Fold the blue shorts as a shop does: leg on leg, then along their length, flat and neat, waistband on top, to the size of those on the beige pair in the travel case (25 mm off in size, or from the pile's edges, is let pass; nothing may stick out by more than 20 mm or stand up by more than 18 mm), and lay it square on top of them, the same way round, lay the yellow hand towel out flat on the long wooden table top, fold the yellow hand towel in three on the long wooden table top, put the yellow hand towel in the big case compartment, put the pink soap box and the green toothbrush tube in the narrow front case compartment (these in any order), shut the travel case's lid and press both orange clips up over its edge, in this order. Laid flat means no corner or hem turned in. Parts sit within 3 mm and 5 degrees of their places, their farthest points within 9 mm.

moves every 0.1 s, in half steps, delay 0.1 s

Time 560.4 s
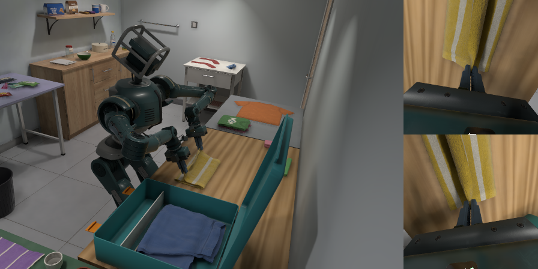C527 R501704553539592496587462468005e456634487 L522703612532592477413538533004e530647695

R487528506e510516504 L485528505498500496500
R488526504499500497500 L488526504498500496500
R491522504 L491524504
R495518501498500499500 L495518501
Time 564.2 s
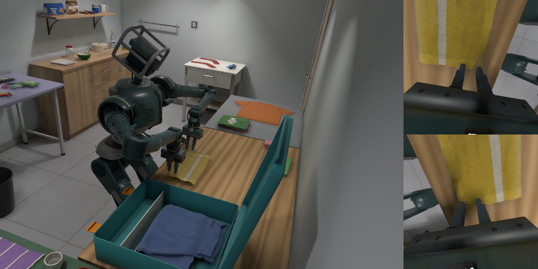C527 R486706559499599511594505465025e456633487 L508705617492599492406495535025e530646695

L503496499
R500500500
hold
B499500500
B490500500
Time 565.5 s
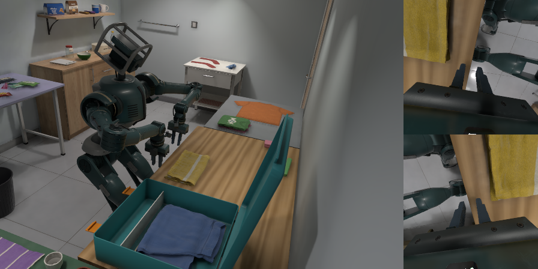C527 R465705567499599511594505465025e435632495 L486704626492599492406495535025e508645703

hold
hold
hold
hold
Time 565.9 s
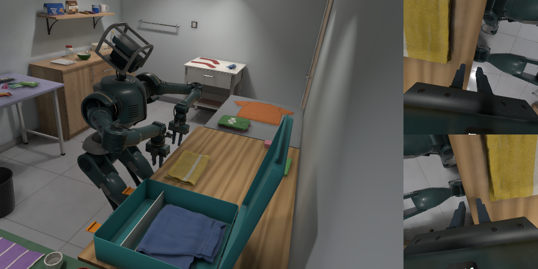C527 R466705567498599511594506465025e435632495 L487704626491599492406494535025e509645703

hold
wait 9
R514500499498500496504 L512500488499500495504
R530500497494500491516 L526500476500500488516
R546500493489500484500 L541498464500500481500
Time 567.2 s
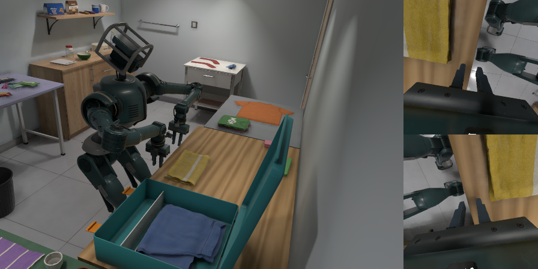C527 R467705567499599510594505465028e436632495 L488704625492599492406496535027e509645702

R555500491486502480509 L546500460497500477509
R551506489488502481500 L546506467497500477500
R542516488492500483500 L541514478496500479500
R532526489493500484500 L532524487496500484500
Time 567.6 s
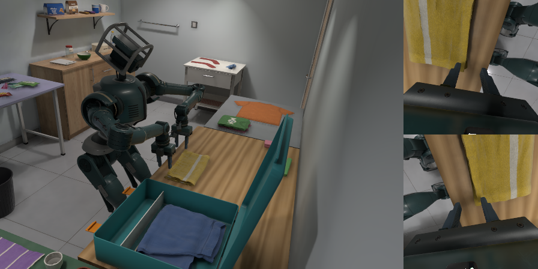C527 R477705565511599502593490465046e440632498 L497705618507599491407509535045e512645695

R524532491496500488500 L522532490496500488500
R513530494497500493500 L512532496497500493500
R504528498499500497503 L505528499499500497503
R500520500 L500520500
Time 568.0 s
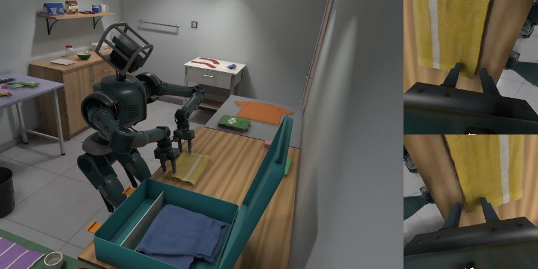C527 R482711563519598498592481465046e442635499 L502711616516598489408519534045e512648694

R502514501 L500514500
L500506500
R500502500 L500502500
hold
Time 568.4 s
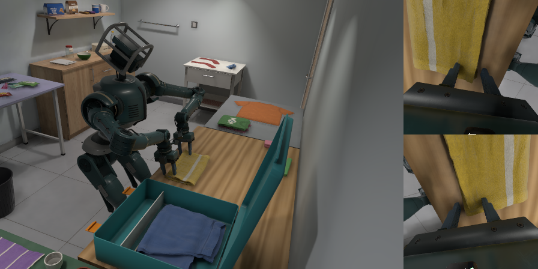C527 R482714563520598498592481465049e442637499 L502714616516598489408519534048e512650694

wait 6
R503502499
hold
R500500500
hold
R500500500
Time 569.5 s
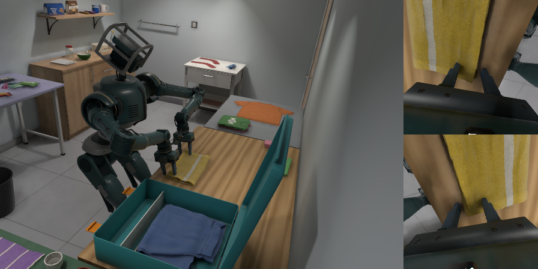C527 R482714563520598498592481465049e442637499 L502714616516598489408519534049e512650694

R500502500 L500502500
R500504500 L500504500
L500506500
R503504499 L500506500
hold
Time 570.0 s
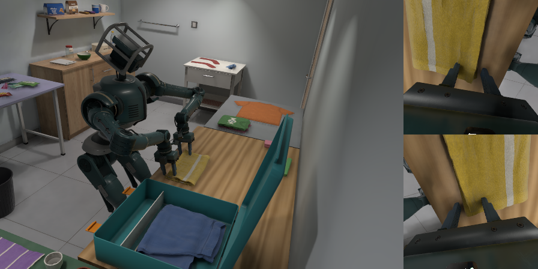C527 R483715563520598498592481465049e442637499 L502714616516598489408519534049e512650694

L500504500
L500506500
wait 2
R503504499498500499495 L500504500498500499495
R504504498499500497500 L503504499
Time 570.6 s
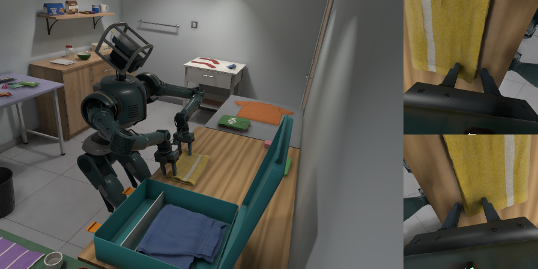C527 R483715563519598498592481465049e442637499 L502714616516598489408519534048e512650694

R507504497499500495490 L505504499498500496491
R507502497499500495500 L507504497498500496500
R505502499499500495495 L504504498499500495495
R505502499499500495500 L507504497499500495500
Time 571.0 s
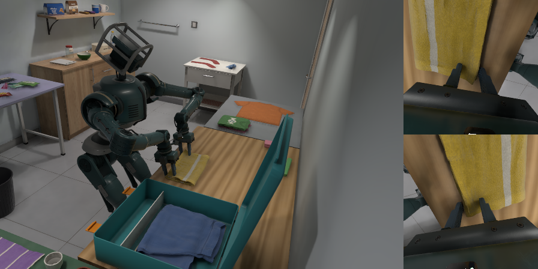C527 R483715563522598497591479466039e442637499 L502714615518598488409521534039e512650694

R504502498498500496495 L505504499499500495495
R507502497498500496500 L508504498496500495500
R507502497499500495495 L505502499498500496495
R507502497499500495500 L508504498499500495500
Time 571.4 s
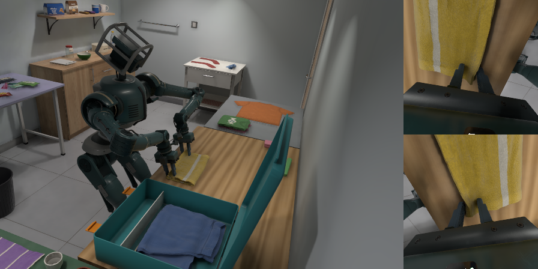C527 R485715562526596496590474466026e442638499 L504714615522596486410526534026e511651694

R504502498498500496495 L505504499499500495495
R504502498498500496500 L505502499499500495500
R505502499499500495495 L505504499498500496495
R507502497499500495500 L505504499498500496500
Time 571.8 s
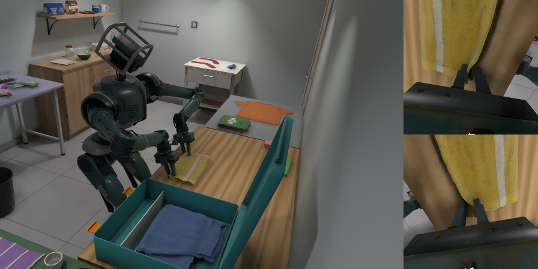C527 R486715562530595495589470467017e442638499 L505714614526595485411530534018e511651694

R505502496498500496494 L504504500499500495493
R505500496498500496500 L505502499499500495500
R504502498498500496494 L505504499500500496493
R504502498499500497494 L504504500499500497493
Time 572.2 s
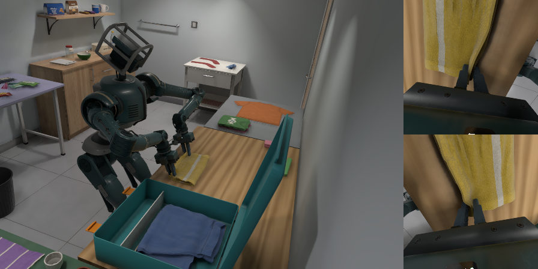C527 R487714561533594493588467467010e442638499 L506714614530594483412534533011e511651694

R503504499498502499495 L503506502500500500495
R503504499500502500495 L503506502500498500495
L503506502502498501495
hold
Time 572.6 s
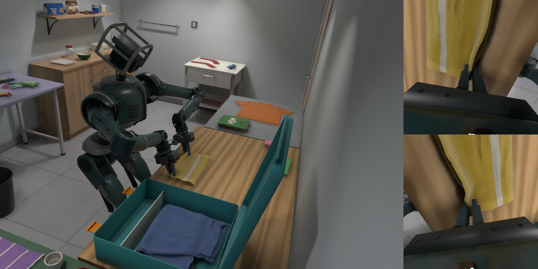C527 R487715561534594493588466467008e442639499 L506713614531593482412535533008e511651694

hold
L501506503
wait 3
R504496498 L502500504
R508486495 L506492501
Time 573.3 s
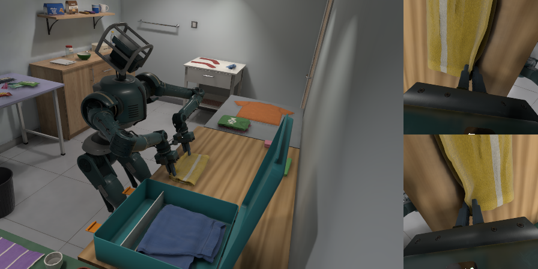C527 R487715561534594493588466467008e442639499 L506713613530594483412535533008e511651694

R511472493499498502500 L512478500
R517460492 L516464496503500499500
R522448490 L524450491
R528442489 L530444485
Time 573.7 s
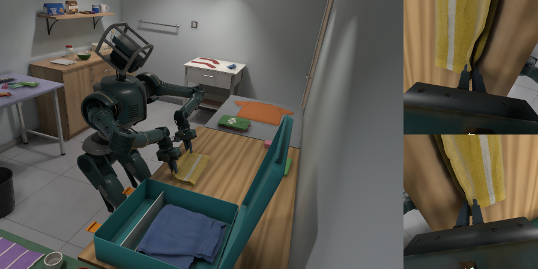C527 R490708560533594493588466468008e441635499 L509708613530594484412534533007e512648694

R532438487 L535438484
R533434485 L536434482
R532430482e489460498 L533430480
R529428480e486460496 L530428478
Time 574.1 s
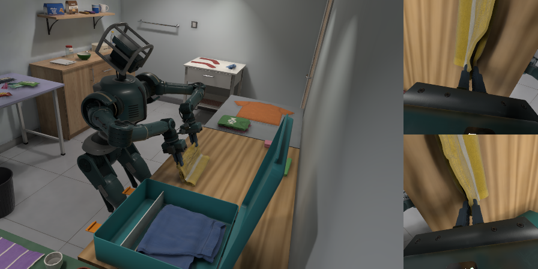C527 R496695557533594493588466467008e440629498 L516694610530594484412534533007e513642693

R525422475e483462497 L526424473
R522420469 L524422468
R518418462 L520420463
R518420459 L518420459
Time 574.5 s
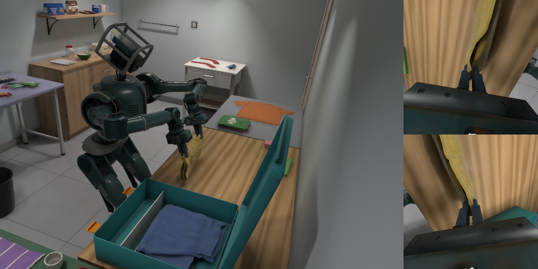C527 R501679551533594493588466467008e436621498 L521678604530594484412533533007e514634688

R516422458 L516422458499500497500
R514424457 L515424456
R514426454 L515426453
R511426451 L514428450
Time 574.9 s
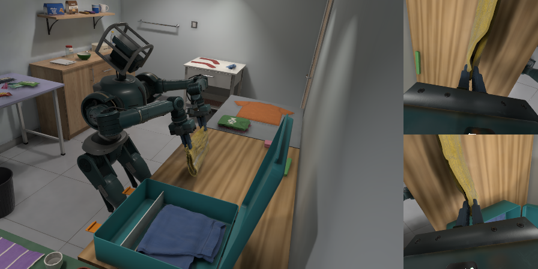C527 R505662543533594493588466468008e432616496 L524662595530594484412534533007e515626678

R509428447e476478497 L511430448
R507430446e479478499 L509432447e489456442
R505444454 L507446455
R504460467 L505460465
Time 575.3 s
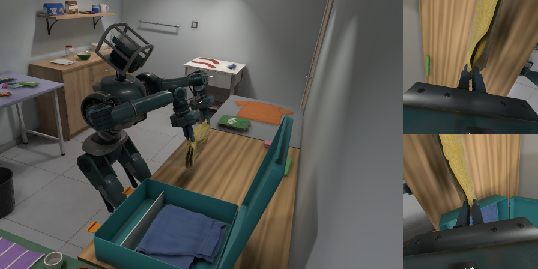C527 R507648532533594493588466467008e427612496 L526647584530594484412534533007e514618666

R503482483 L503480480
R501494494
hold
hold
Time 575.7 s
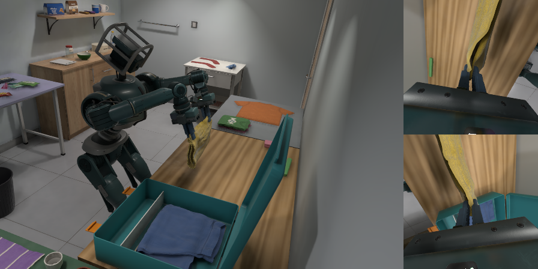C527 R507644528533594493588466467008e426611496 L526644580530594483412534533007e512614661

hold
hold
L502500501
hold
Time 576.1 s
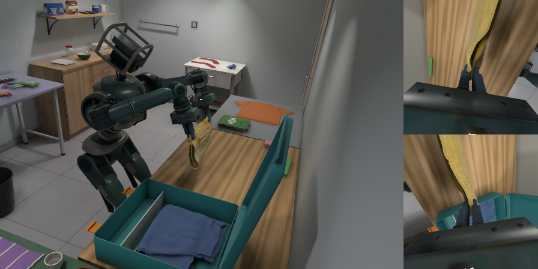C527 R507644528533594493588466467008e426611496 L526644580530594483412534533007e512614661

hold
hold
hold
hold
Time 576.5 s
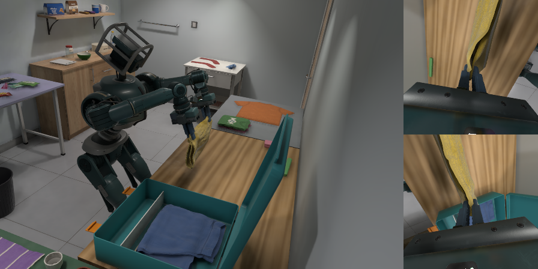C527 R507644528533594493588466467008e426611496 L526644580530594483412534533007e512614661

B501499500
B501497500
B501493500
B502490500
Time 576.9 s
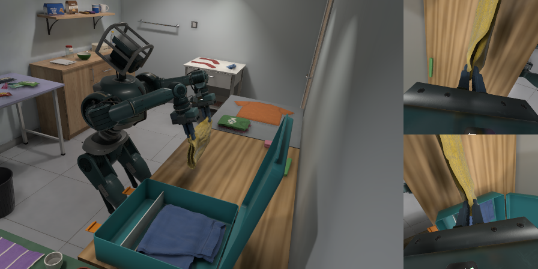C527 R507644528533594493588466467008e426611495 L526644580530594483412534533007e512614661

B503487500
L501502498 B503483499
B503480499
B504477500
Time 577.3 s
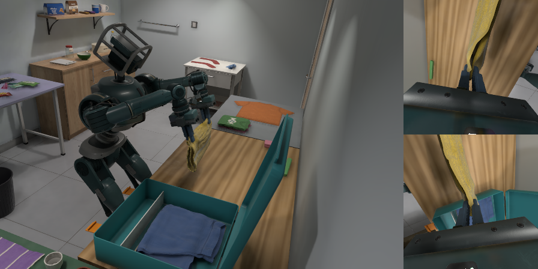C527 R506644522533594493588466467008e425611490 L525644574530594483412534533007e511614656

B505475500
B506472500
B506470499
B506467499
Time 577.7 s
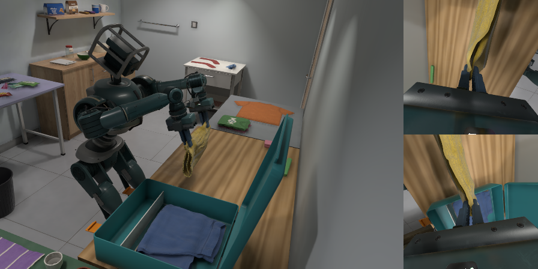C527 R504644510533594493588466467008e423611480 L523644562530594483412534533007e510614645

B506465499
B507463500
B507462500
B507461499
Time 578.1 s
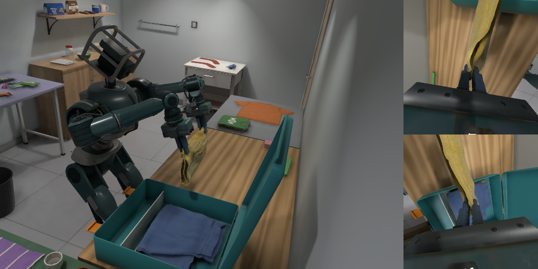C527 R501644495533594493588466467008e420611465 L521644547530594483412534533007e507614630

B507461499
B508460499
B508459499
B508459499
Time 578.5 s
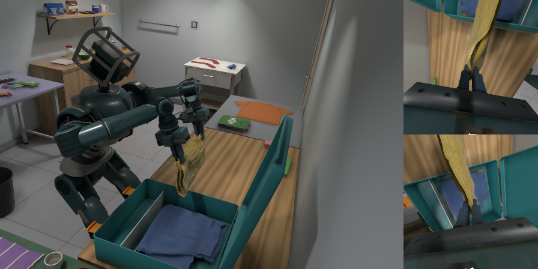C527 R498644479533594492588466467008e417611449 L518644530530594483412534534007e504614614

B507459499
B507460500
B507460500
B508462499
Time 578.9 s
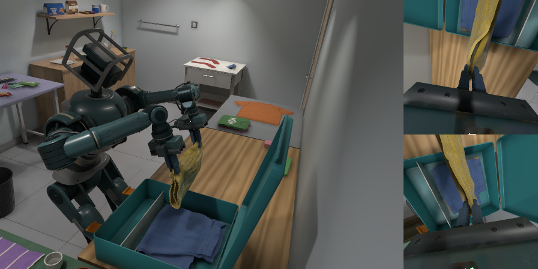C527 R495644461533594492588466467008e414611431 L514644513530594483412534534007e501614596

B507463499
B507465499
B506466500
B506468499
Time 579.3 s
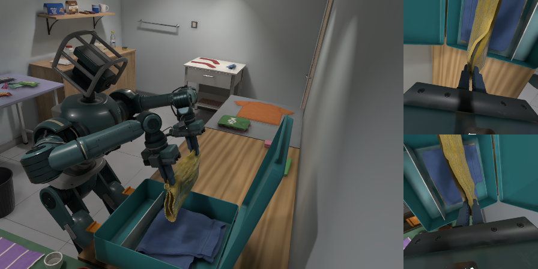C527 R492644446533594492588466467008e411611416 L512644497530594483412534534007e499614580

B505471499
B505473499
B505476500
B504479500
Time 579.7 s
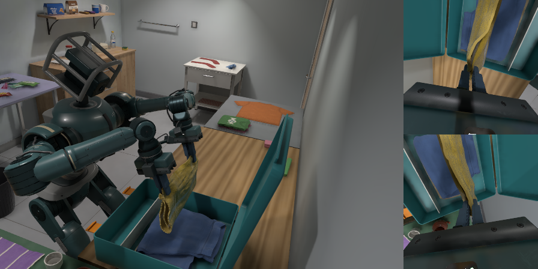C527 R489644433533594492588466466008e408611403 L509644485530594483412534534007e497614568

B503482500
B503485500
B502488500
B502492500
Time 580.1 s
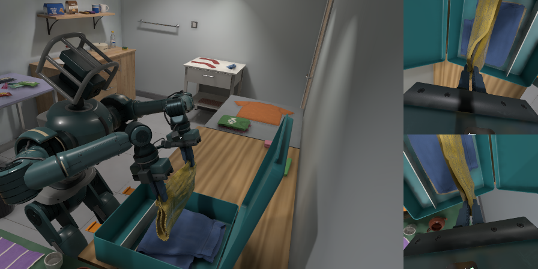C527 R488644426533594492588466466008e407611395 L508644478530594483412534534007e495614560

B501495500
hold
hold
hold
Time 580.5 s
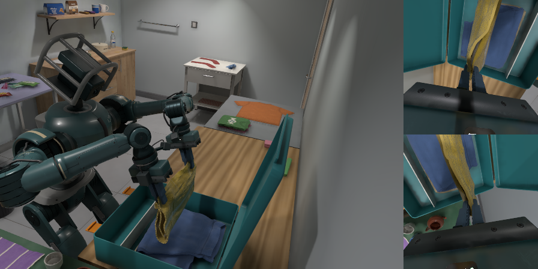C527 R488644424533594492588466466008e406611393 L508644476530594483412534534007e495614557

hold
hold
hold
R519508500 L519508500
R543518498497500501500 L540516499501498498500
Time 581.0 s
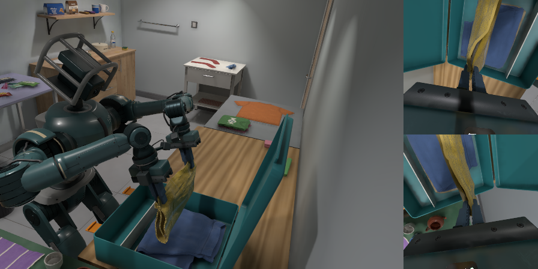C527 R488644424533594492588466466008e406611393 L508644476530594483412534534007e495614557

R565532497 L562528498503498499500
R574540494496500500500 L571538494504498498500
R567548490 L566546491502498497500
R557552488497500498500 L555550487502498497500
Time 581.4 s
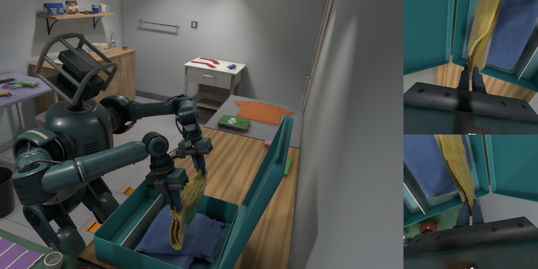C527 R501651423533594490588466467008e415612396 L521651475531594485412534533007e495617556

R546556486 L543554487
R539560486498500496500 L536558487500500496500
R525558490 L524558491498500496500
R512550496499500497500 L512552496498500496500
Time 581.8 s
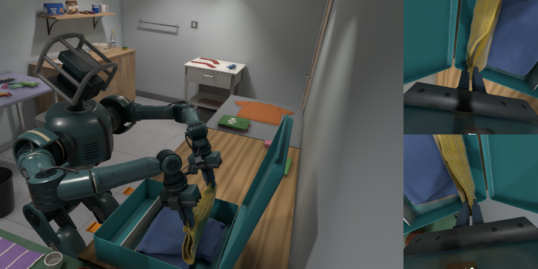C527 R510663421534594489588465468008e422617399 L530662473532594486412535533007e496623553

R501542498499500497500 L501544498498500496500
R495538501499500495500 L495536501498500496500
R485532505 L487530506
R479526508498500496500e481500489 L479526508499500497500
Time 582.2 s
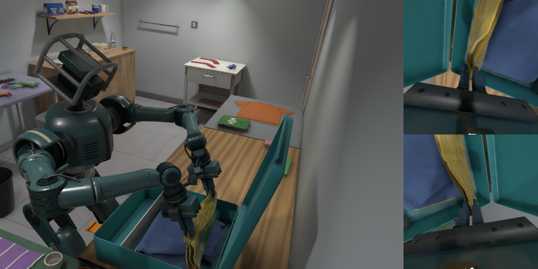C527 R510672421536593489587462468008e422622398 L530671472534593485413538532007e497628554

R473522509e480500487 L470524510499500497500
R468522511499500497500 L467524512499500497500
R464524513499500497500 L463524515499500497500
R461526514 L460526515499500497500
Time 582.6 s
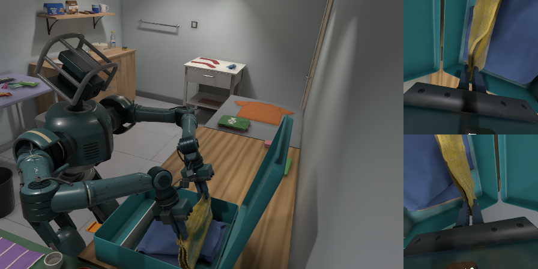C527 R504677423538592488586460468008e418623395 L524676475536592484414539532007e498630558

R461528514 L460526515499500497500
R461530514499500497500 L461528514
R464532513 L464532513
R465536511 L466536514499500497500
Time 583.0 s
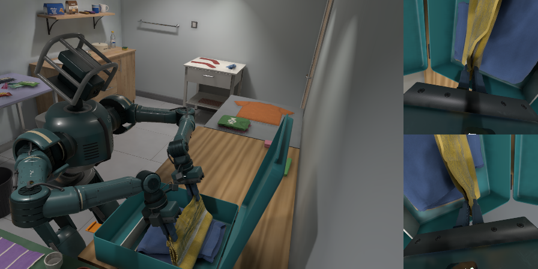C527 R496683426539591487585459468008e413625392 L516682478538591484415541532007e498633561

R468538511498500499500 L467538512
R470536510 L470536510
R475534510 L475532510
R477532507 L478532510
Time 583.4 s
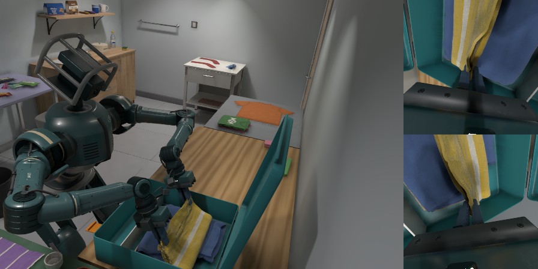C527 R490691428540591487585458469008e410628390 L509690480539591484415542532007e499636563

R480532506 L479530508
R481530507 L480528506
R485526505e495504497 L482528506
R488522504 L488524504
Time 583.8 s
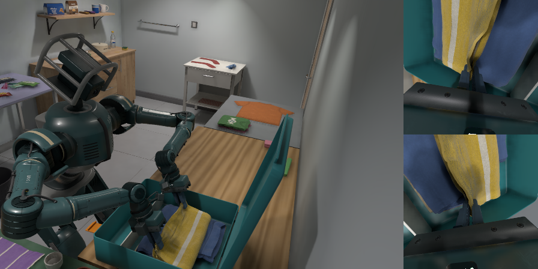C527 R486697430540591487585458469008e408631389 L505696482539591484415542532007e499640564

R491516504 L492516502
R495512501 L495512501
hold
R500502500
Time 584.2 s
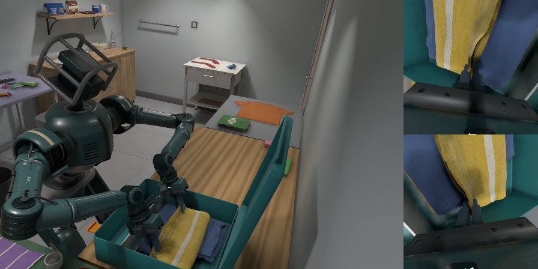C527 R484700430540591487585458469008e408632389 L503700482539591484415542532007e499642564

R500500500499500497500
hold
hold
R500500500500500500500
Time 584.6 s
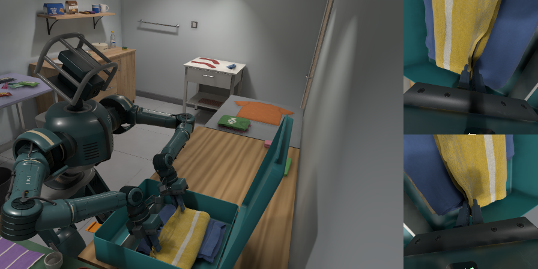C527 R484700430540591487585458468008e408632389 L503700482539591484415542532007e498642564

hold
R500500500500500500504 L500500500498500499504
hold
R500500500500500500508 L499502502500500500508
hold
R497500501500500500510 L497502501500500500510
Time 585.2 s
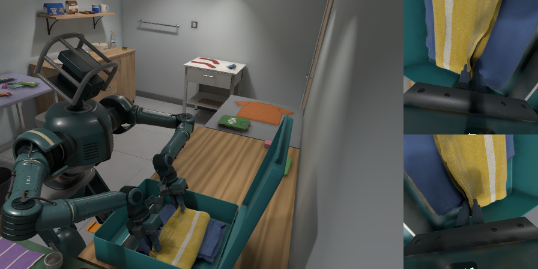C527 R484700430540591487585458468009e408632389 L503700482539591483415542532009e499642564

R496500502 L496500502
R495500501 L496500502
R495500501500500500496 L496500502500500500496
R495500501 L495500501502500501500
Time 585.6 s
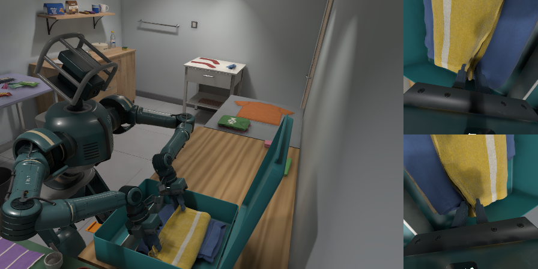C527 R483700431540591487585458468019e407632389 L502700483539591483415542532019e498642565

R496500502501500503503 L495498501
R493500503501500505512 L492498502502500504512
R492498505503500507500 L491498504502500508500
R488496504504500509507 L488496504503500511516
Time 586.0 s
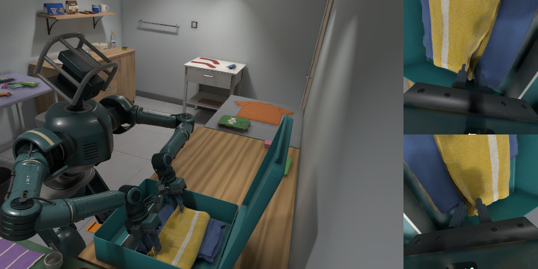C527 R482700431538592487586460468027e407632389 L501700483537592484414540532022e499642564

R486494503505500515500 L488496504505500515500
R482494506506500518505 L484494507507500516505
R478496510507500519500 L479494508507500516500
R473492509506500518503 L473492509507500516504
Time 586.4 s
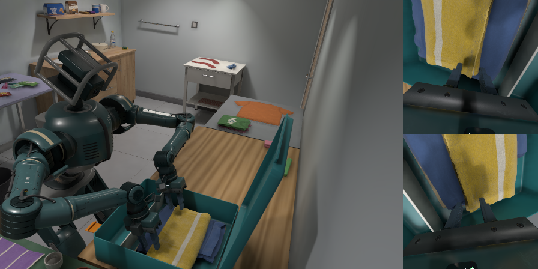C527 R478699432528595491590470467039e408631389 L498699484527595488411530534039e499642564

R473488509505500515500 L473488509507500516500
R478476510504500512500 L478474510505500515500
R481458507504500509500 L482458506504500509500
R488440504505500508504 L488442504503500507504
